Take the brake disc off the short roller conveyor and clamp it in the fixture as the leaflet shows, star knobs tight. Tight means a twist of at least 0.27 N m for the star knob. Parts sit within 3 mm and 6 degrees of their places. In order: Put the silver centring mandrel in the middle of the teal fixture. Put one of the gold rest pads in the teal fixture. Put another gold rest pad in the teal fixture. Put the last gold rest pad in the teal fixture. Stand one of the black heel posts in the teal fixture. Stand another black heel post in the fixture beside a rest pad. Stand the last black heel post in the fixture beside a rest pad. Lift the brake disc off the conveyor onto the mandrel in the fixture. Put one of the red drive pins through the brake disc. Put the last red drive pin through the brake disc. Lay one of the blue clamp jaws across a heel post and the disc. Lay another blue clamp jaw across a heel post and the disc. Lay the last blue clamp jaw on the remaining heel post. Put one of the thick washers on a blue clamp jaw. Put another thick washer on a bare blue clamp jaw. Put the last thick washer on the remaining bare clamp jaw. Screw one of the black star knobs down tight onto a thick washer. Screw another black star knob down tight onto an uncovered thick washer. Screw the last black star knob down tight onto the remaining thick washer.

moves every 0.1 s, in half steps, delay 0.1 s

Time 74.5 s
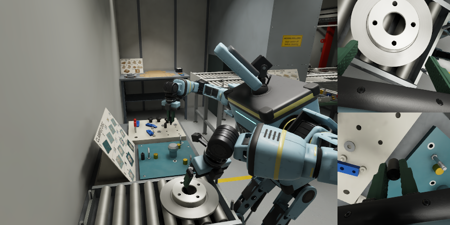C520 R501624558499600501586501449019e554582612 L524613398482589542592500540110e603564339

R531498404500484500500
R531500404500484498500
R531500404498484499500
R533502404498484500500e443490444
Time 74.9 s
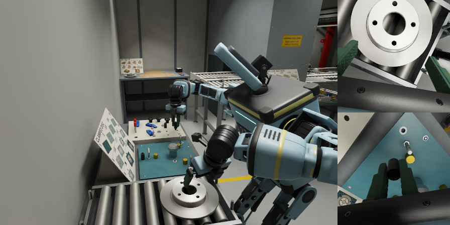C520 R509623534500600501592501461019e539580601 L524613398482589542592500540110e603564340

R531500406500484500500e444484439
R533498404500484500500
R531500404498484500500
R533502404498484500500
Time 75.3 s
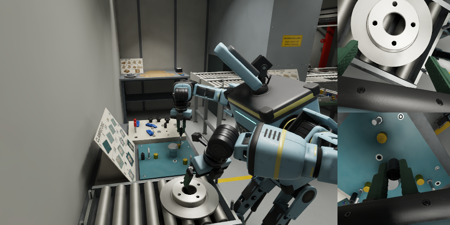C520 R515623515499600501596501471019e530578590 L524613398482589542592500540110e603564340

R531500404500484500500
R530502402500484498500e458488403
R531506404500484498500
R532512408498484500500
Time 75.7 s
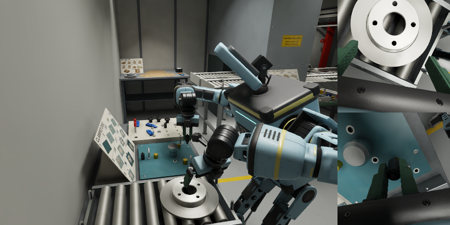C520 R522624493500600500599501483019e519576570 L524613398482589542592500540110e603564340

R531528413498484500500
R526542420500484500500
R517556449500488500500
R507564478498494500500e497530478
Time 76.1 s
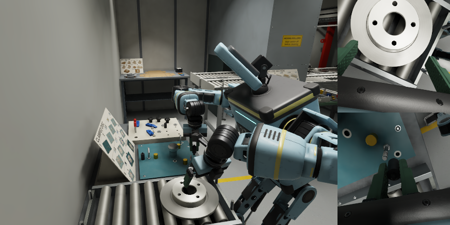C520 R528630474500600501600500496019e514579549 L524613398482589542592500540110e603564340

R501556496
R499538502
R500522502
R500514500
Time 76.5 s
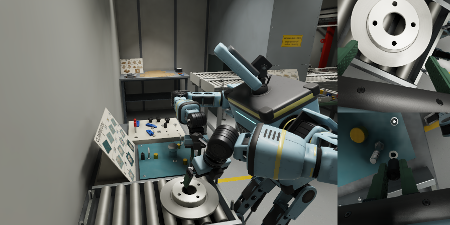C520 R529642471499600500600501498019e513585546 L524613399482589542592500540110e603564340

hold
R500502500
hold
R500500500500498500500
